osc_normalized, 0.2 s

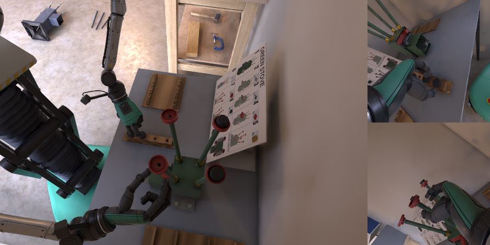R 501 69 339, -6 98 18, 100 5 8, 34, tips 15 22 124, 24 72 125, 6 72 125, -10 40 66, -21 39 59. L 237 224 72, 1 1 -100, -93 37 -1, 40, tips 15 -19 125, 24 -74 125, 6 -74 125, -10 -40 66, -22 -39 59. Base. Camera 633 -28 883, -26 42 -87, 84 55 2

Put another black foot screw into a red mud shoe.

[0.000, 0.000, 0.000, 0.000, 0.000, 0.000, 0.29, 0.000, 0.000, 0.000, 0.000, 0.000, 0.000, 0.000, 0.000, 0.000, 0.000, 0.000, 0.000, 0.000, 0.000, 0.000, 0.007, 0.018, -0.008, 0.000, 0.000, 0.000, 0.18, 0.000, 0.000, 0.000, 0.000, 0.000, 0.000, 0.000, 0.000, 0.000, 0.000, 0.000, 0.000, 0.000, 0.000, 0.000, 0.000, 0.000, 0.000]
